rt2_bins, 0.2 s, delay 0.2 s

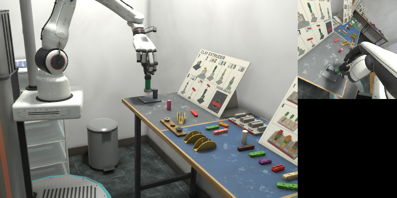R 536 166 176, -1 -1 -100, 26 -96 0, 43, tips 21 34 177, 34 98 178, 9 99 178, -14 57 92, -30 56 82. Base. Camera 278 -1434 549, 15 94 -32, 99 -16 1

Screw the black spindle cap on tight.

0 128 128 128 129 128 201 175 128 128 128 128 128 128 128 128 128 128 128 128 128 128 128 128 128 128
